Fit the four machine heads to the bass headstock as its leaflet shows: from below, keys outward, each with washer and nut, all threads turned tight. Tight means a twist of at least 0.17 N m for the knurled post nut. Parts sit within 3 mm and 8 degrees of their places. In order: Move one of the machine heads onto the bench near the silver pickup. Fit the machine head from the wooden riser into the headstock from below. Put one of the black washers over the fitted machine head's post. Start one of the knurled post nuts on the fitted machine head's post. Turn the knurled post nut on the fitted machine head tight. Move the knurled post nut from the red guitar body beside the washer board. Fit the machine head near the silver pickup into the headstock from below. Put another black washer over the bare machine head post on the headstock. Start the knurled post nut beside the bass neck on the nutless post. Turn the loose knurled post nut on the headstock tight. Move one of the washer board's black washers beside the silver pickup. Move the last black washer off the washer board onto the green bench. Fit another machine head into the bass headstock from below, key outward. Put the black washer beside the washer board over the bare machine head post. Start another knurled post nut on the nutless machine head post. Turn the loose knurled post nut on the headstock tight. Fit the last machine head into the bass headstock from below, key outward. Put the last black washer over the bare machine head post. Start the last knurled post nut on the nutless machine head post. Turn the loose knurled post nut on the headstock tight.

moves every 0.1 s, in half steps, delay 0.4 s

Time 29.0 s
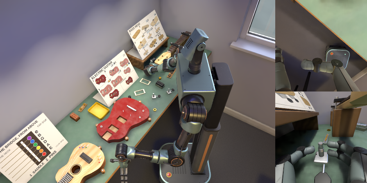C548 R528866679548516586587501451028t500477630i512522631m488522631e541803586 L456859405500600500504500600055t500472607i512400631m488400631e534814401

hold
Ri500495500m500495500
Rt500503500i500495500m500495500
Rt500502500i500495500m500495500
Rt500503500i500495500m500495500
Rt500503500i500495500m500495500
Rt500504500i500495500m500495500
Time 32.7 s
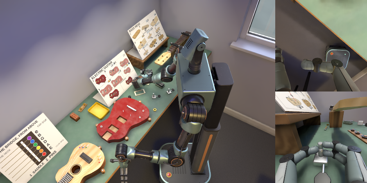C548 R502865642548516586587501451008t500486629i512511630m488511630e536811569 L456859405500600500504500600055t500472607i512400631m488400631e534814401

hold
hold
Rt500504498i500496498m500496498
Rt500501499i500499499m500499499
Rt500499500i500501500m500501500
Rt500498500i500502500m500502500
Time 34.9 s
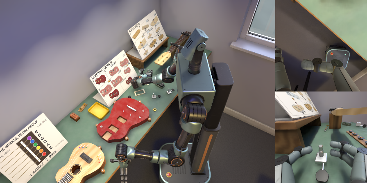C548 R500859638548516586587501451041t500471629i512528630m488528630e540813568 L456859405500600500504500600055t500472607i512400631m488400631e534814401

R507498492502510532500
R508502494504514539500
R508504496505518550500
R507506498506526565500
R506504502506532573500
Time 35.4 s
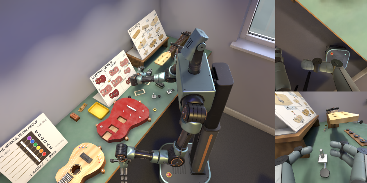C548 R499852634549523584584515447041t500471629i512528630m488528630e545813569 L456859405500600500504500600055t500472607i512400631m488400631e534814401

R503502505506536578500
R500500506507540576500
R496496507505544575500
R496496507503548575500
R494494506502554572500
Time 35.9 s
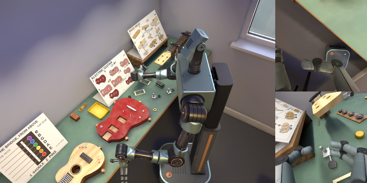C548 R501854633548544576554554435041t500471629i512528630m488528630e550811576 L456859405500600500504500600055t500472607i512400631m488400631e534814401

R495494503499558567500
R494494500496562564500
R495498496494564559500
R497498491490568556500
R498500487488572551500
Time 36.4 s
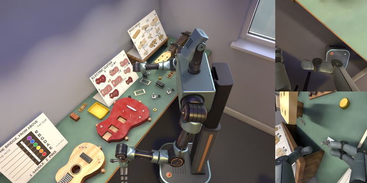C548 R499855635537570561480570431041t500471629i512528630m488528630e556803590 L456859405500600500504500600055t500472607i512400631m488400631e534814401

R499502485485574546500
R501504485483576541500
R501506485482580536500
R501510485481580532500
R499512489483576528500
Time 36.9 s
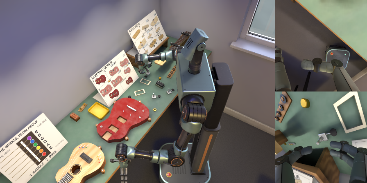C548 R497855633524590538415538463041t500471629i512528630m488528630e562789604 L456859405500600500504500600055t500472607i512400631m488400631e534814401

R498510493484568524500
R497508497486556518500
R497506501489544513500
R499504502492530510500
R502502501496518507500
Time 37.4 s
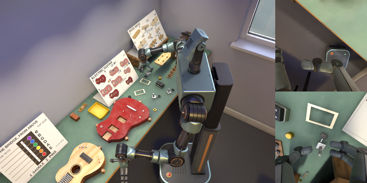C548 R496858629510599511404507527041t500471629i512528630m488528630e565775613 L456859405500600500504500600055t500472607i512400631m488400631e534814401

R503500499499510504500
R503498499
hold
hold
hold
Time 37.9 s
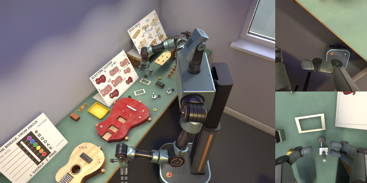C548 R495860629500600500419500559041t500471629i512528630m488528630e566769615 L456859405500600500504500600055t500472607i512400631m488400631e534814401

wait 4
R503496497
hold
hold
hold
R502514501
R502530501
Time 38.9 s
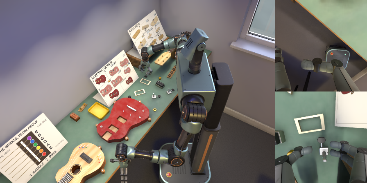C548 R495860629500600500420500561041t500471629i512528630m488528630e567768615 L456859405500600500504500600055t500472607i512400631m488400631e534814401

R503544499500502500500
R502548501
R503544499
R503536497500500500500
R501524498
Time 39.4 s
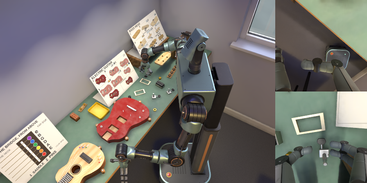C548 R495864629500600500420500561041t500471629i512528630m488528630e567773613 L456859405500600500504500600055t500472607i512400631m488400631e534814401

R501516498
R501506498
hold
hold
Rt500509500i500492500m500492500
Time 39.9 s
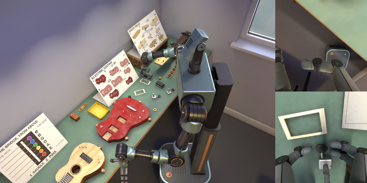C548 R495875629500600500421500561041t500471629i512528630m488528630e565785607 L456859405500600500504500600055t500472607i512400631m488400631e534814401

Rt500512500i500488500m500489500
Ri500489500m500489500
Rt500507500i500495500m500496500
Rt500497499i500499499
Rt500503496i500494497m500494497
R502500501t500509493i500489494m500489494
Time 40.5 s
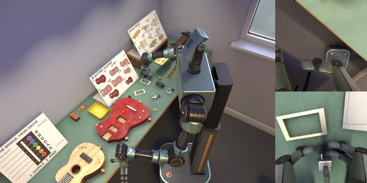C548 R495875629500600500421500561028t500477629i512522630m488522630e565786606 L456859405500600500504500600055t500472607i512400631m488400631e534814401

Rt500512492i500489494m500489494
Rt500514493i500488495m500487495
hold
R503492499t500510497i500491498m500490497 L499500504503506503500
R503482499t500509497i500493498m500491497 L493500515508514509500
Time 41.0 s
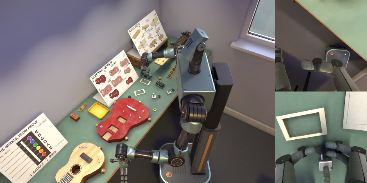C548 R495875629500600500421500561021t500480628i512517629m488518629e565786606 L456859405500600500504500600055t500472607i512400631m488400631e534814401

R503470499 L486496531515526519500
R501460498t500508496 L478492550523540533500
R501456498i500493497m500492496 L472482567529552545500
R501462498t500507497i500494497 L470470581531558554500
R500472494500498500500t500508496i500493497m500491496 L472452588531558560500
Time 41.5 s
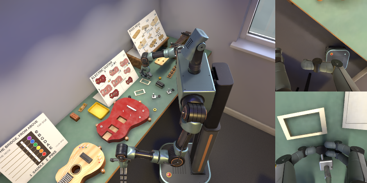C548 R495874630500600500421500561020t500480628i512516630m488517630e566785607 L455859406498600503509498600055t500472607i512400631m488400631e535815401

R496478486497494501500t500510495i500492496m500491495 L477436589531554567500
R488482473496486501500t500511495i500491496m500490495 L485422579530546569500
R477484455495474503500 L491416566526536567500
R465480432492462506500t500510495 L496420551523526560500
R457472412491448508500 L499432535516518547500
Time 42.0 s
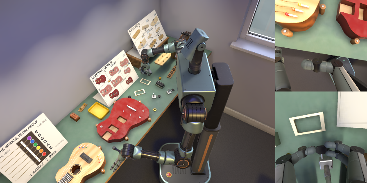C548 R495865629500600500421500561020t500480628i512516630m488517631e567776612 L447853425467588534555489583055t500472607i512400631m488400631e544816399

R450466400491438510500 L501448521512510535500
R449462393492430512500 L502462513509504524500
R451458392493426515500 L504478508506502513500
R455454393497422516500
R457450392500416519500
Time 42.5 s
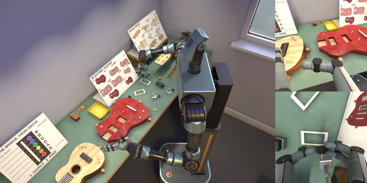C548 R488860615497600494407500536019t500480628i512515630m488517631e565780610 L443833443442552563578512562055t500472607i512400631m488400631e555815395

R459448394501416521500
R459448399503414524500
R459448400505412525500
R454450401505414525500
R449452404506418527500
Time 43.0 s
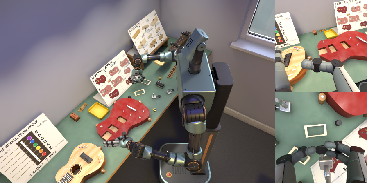C548 R474849587491599485406487468019t500480628i512515630m488517631e559794600 L443827445438542566577518560055t500472607i512400631m488400631e557815394

R442452401505420529500 L501498498499500502500
R437454404504430527500
R432452404502438526500
R432452406501446523500
R433450409499454523500
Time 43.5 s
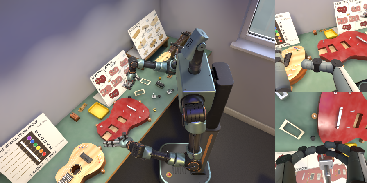C548 R461836560483596479461474412019t500480628i512515630m488517631e545808580 L444827445438543566577518561055t500472607i512400631m488400631e557815394

R432446411500460521500t500508497i500493497
R437444414500464519500t500506498i500495498m500492495
R446444419499470516500
R459452432498476514500
R467458445498482512500m500493496
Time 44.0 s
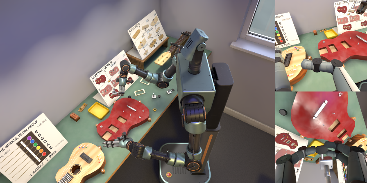C548 R443824535476592469518473405019t500480628i512515630m488517631e526811552 L443827445438542566577519561055t500472607i512400631m488400631e557815394

R479468462499488508500
R487476475500492506500
R494486486499496504500
hold
hold
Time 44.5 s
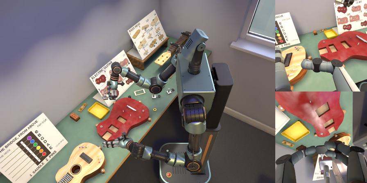C548 R429811515472588462545477414020t500479629i512515630m488517630e511804534 L443827445438542566577519561055t500472607i512400631m488400631e557815394

hold
hold
hold
R503498505
hold
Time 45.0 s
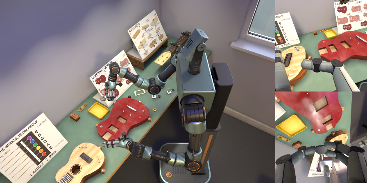C548 R427808511471587461549478416020t500479629i512515630m488517630e509801531 L443827445438542566577519560055t500472607i512400631m488400631e557815394

hold
R502498501500498500500
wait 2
B500500496
B500500489
B499499479
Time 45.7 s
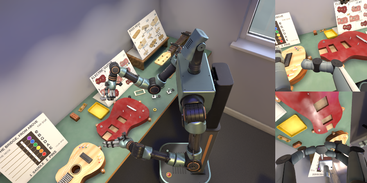C548 R427808511472587460550478416020t500479629i512515630m488517630e509802532 L443827445438542566577519560055t500472607i512400631m488400631e557815394

B499499470
B499499461
B499499453
B498498446
B498498440
